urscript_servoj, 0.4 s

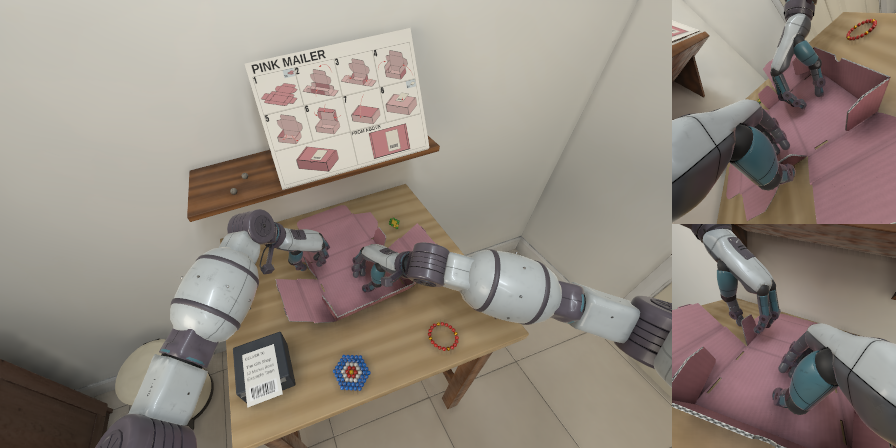R joints 70 39 -55 108 30 -57 62, 762 -42 806, 10 38 -92, 99 5 13, 29, tips 23 34 152, 30 84 155, 6 84 154. L joints 90 30 -58 74 86 -68 -56, 856 86 839, 15 2 -99, -8 100 1, 28, tips 22 -34 153, 30 -82 155, 6 -82 154. Torso joints 411. Base. Camera 293 122 1551, 68 -16 -71, -33 -94 -11
servoj([1.2237, 0.6776, -0.9558, 1.8816, 0.5296, -0.9970, 1.0891]) # right
rq_move(192) # right
set_thumb([0.023, 0.034, 0.152]) # right
set_index([0.030, 0.084, 0.155]) # right
set_middle([0.006, 0.084, 0.154]) # right
servoj([1.5750, 0.5303, -1.0207, 1.2986, 1.5023, -1.1946, -0.9759]) # left
rq_move(196) # left
set_thumb([0.022, -0.034, 0.153]) # left
set_index([0.030, -0.082, 0.155]) # left
set_middle([0.006, -0.082, 0.154]) # left
set_torso([0.411])
set_base([0.000, 0.000, 0.0000])

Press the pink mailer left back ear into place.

servoj([1.2011, 0.6668, -0.9632, 1.8579, 0.4908, -0.9677, 1.0955]) # right
rq_move(212) # right
set_thumb([0.022, 0.040, 0.151]) # right
set_index([0.030, 0.079, 0.153]) # right
set_middle([0.006, 0.083, 0.154]) # right
servoj([1.5782, 0.5243, -1.0203, 1.2843, 1.5052, -1.1968, -0.9837]) # left
rq_move(204) # left
set_thumb([0.022, -0.037, 0.153]) # left
set_index([0.030, -0.078, 0.155]) # left
set_middle([0.006, -0.079, 0.154]) # left
set_base([0.000, 0.000, 0.0002])
